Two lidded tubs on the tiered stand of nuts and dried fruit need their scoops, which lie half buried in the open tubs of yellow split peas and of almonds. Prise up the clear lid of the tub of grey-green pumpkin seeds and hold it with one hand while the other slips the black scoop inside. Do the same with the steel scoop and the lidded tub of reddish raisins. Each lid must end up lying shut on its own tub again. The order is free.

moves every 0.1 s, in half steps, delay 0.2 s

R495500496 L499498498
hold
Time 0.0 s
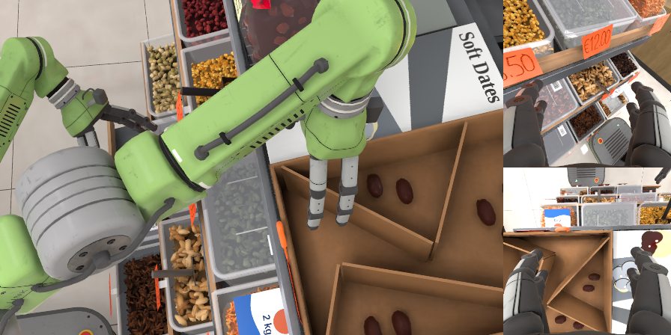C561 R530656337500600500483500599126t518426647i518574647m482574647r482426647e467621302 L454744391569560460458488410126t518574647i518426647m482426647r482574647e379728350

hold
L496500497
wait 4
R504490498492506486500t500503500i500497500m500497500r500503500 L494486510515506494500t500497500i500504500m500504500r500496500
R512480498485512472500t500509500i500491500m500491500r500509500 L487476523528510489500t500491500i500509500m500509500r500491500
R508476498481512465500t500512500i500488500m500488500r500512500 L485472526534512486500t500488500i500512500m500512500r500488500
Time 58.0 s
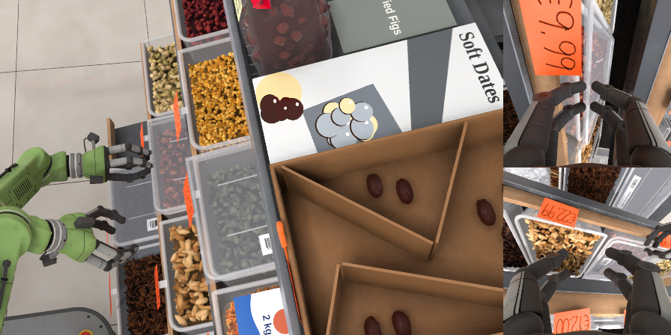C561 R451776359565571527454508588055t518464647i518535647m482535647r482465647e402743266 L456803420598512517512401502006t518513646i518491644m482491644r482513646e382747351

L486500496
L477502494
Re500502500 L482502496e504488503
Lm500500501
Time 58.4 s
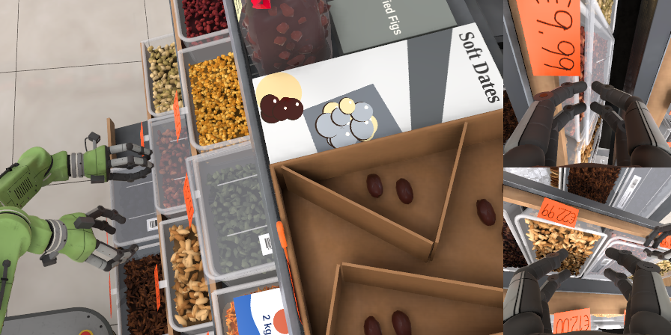C561 R451776358565571527454508588055t518464647i518535647m482535647r482465647e402743266 L455803420598512517512401502005t518513646i518492643m482492643r482513646e382747350

L499500498
hold
hold
L495498498t500502500i500499500m500497500r500502500
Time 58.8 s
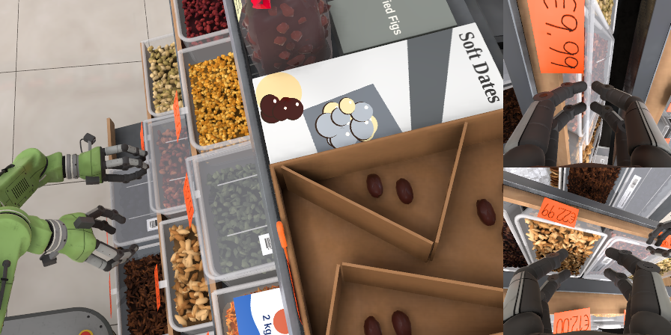C561 R451776359565571527454508588055t518464647i518535647m482535647r482465647e402743266 L454804419598512517512401502005t518513646i518492643m482492644r482513646e383746351

L475500495t500509500i500489501m500487501r500509500
L454504491t500515501i500479502m500478502r500515501
L448502487t500517501i500477503m500478503r500518501
L449500489m500485502
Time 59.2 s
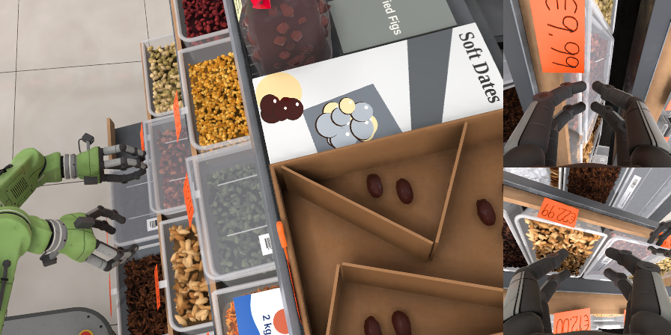C561 R451776358565571527454508588055t518464647i518535647m482535647r482465647e402743266 L450804419598512517512401502015t518518646i518487644m482486644r482517646e384746350

L499498498
L522500502
hold
hold
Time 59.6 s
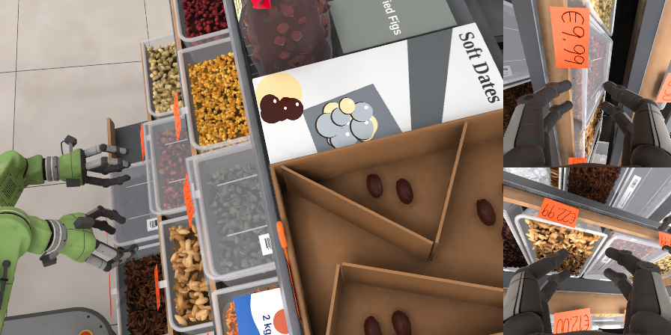C561 R451776358565571527454508588055t518464647i518535647m482535647r482465647e402743266 L446804418598512517511401502049t518533647i518468646m482468647r482532647e385746350

hold
Re501512502 L502498499e499510489
L514490501e495508487
L524482503e492500489
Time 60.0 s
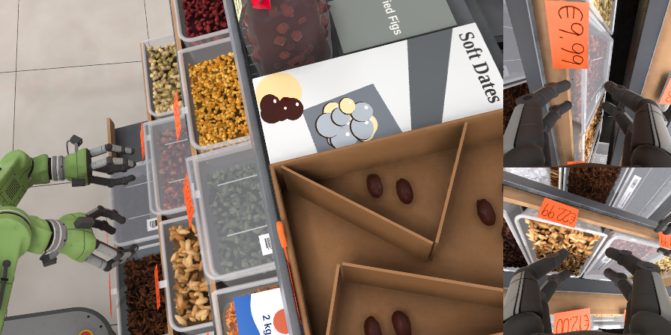C561 R451776358565571527454508588055t518464647i518535647m482535647r482465647e402744266 L446804418598512517512401502049t518533647i518467646m482468647r482533647e385746349

L529480503e490494494
L527484504e489496497
L522488504e493496499
L517492502e494498501
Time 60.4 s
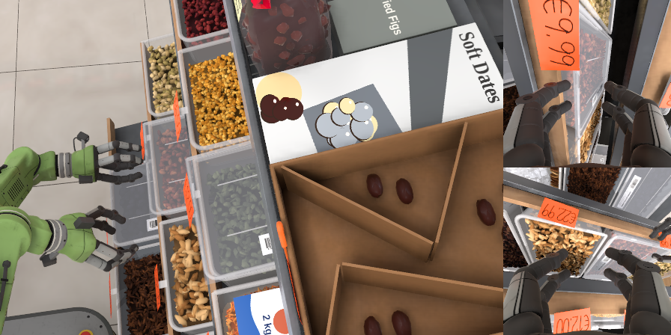C561 R451776358565571527454508588055t518464647i518535647m482535647r482465647e402744266 L452801419598512517512401502049t518533647i518467646m482468647r482533647e383746348

L513494502e496498500
L513494502e496500500
L514496501e496500502
L513496502e496498502
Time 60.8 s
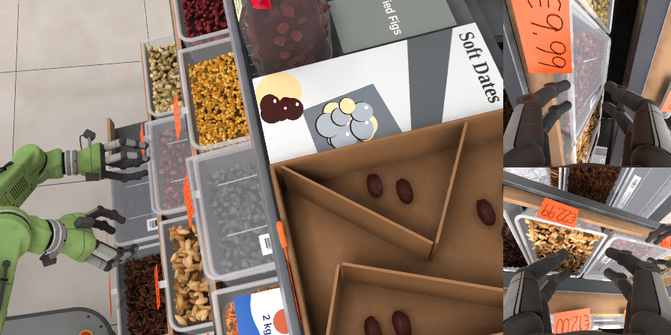C561 R451776358565571527454508588055t518464647i518535647m482535647r482465647e402744266 L455799420598512517512401502050t518533647i518467646m482467647r482533647e382746348

Le498498501
L502498499
hold
hold
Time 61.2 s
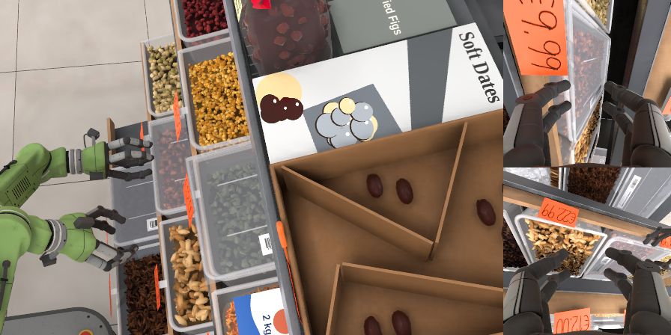C561 R451776358565571527454508588055t518464647i518535647m482535647r482465647e402744266 L457799420598512517512401502050t518533647i518467646m482467647r482533647e382746349

hold
hold
L500500500
hold
L500500500
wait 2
L497500499
L495500498
L495500498
L495500498
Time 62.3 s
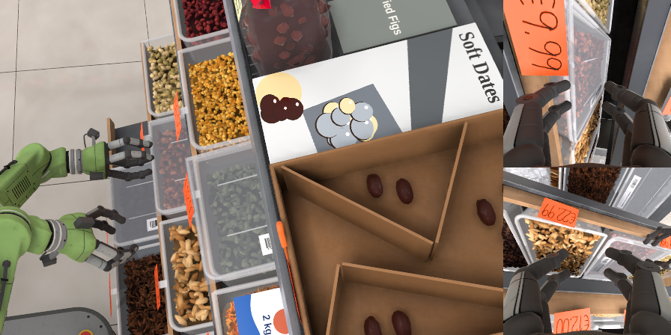C561 R451776358565571527454508588055t518464647i518535647m482535647r482465647e402744266 L456799420598512517512401502050t518533647i518467646m482467647r482533647e382746349

L495500498
L495500498
L496500497
hold
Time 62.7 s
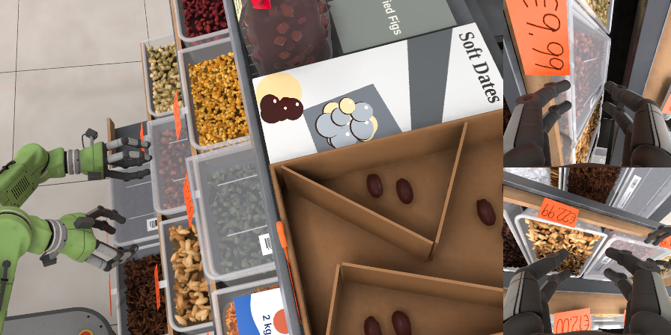C561 R451776358565571527454508588055t518464647i518535647m482535647r482465647e402744266 L455799420598512517512401502050t518533647i518467646m482467647r482533647e382746349

hold
hold
L500502500
L499504498
L496504497
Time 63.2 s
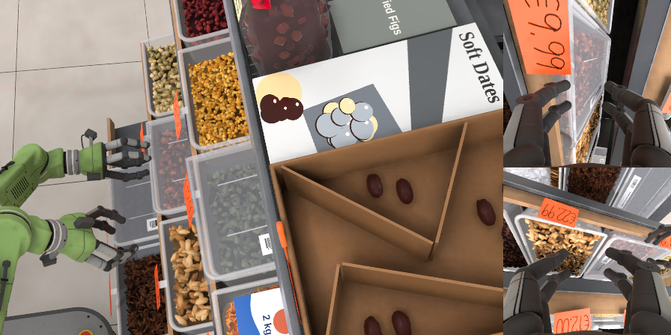C561 R451776358565571527454508588055t518464647i518535647m482535647r482465647e402744266 L455800420598512517512401502050t518533647i518467646m482467647r482533647e382746349

L495502498
L492502498
L489502497
L489502497
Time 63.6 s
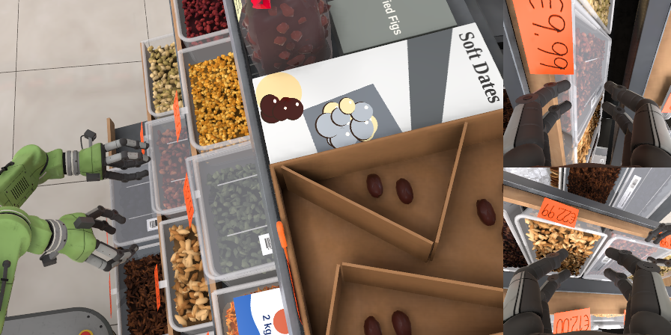C561 R451776358565571527454508588055t518464647i518535647m482535647r482465647e402744266 L454800420598512517512401502050t518533647i518467646m482467647r482533647e382747349

L491500496
L494500497
hold
hold
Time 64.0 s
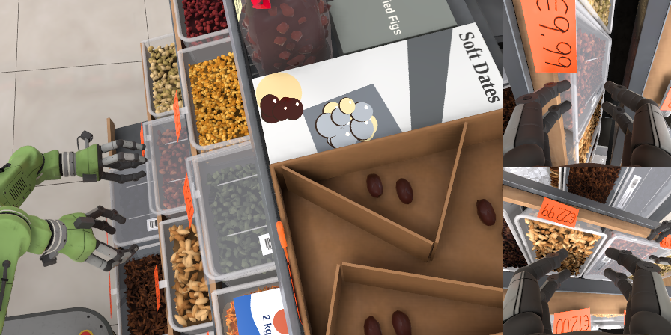C561 R451776358565571527454508588055t518464647i518535647m482535647r482465647e402744266 L452801419598512517512401502050t518533647i518467646m482467647r482533647e383747348

R503500476t500497500i500503500m500503500r500497500 L486492508498500505500t500503500i500497500m500497500r500503500
R506500451t500492500i500508500m500509500r500492500 L471486513499500510500t500508500i500492500m500492500r500508500
R506498440t500488500i500512500m500513500r500488500 L466484516499502512500t500512500i500488500m500488500r500513500
R508498439 L465486515499502512500
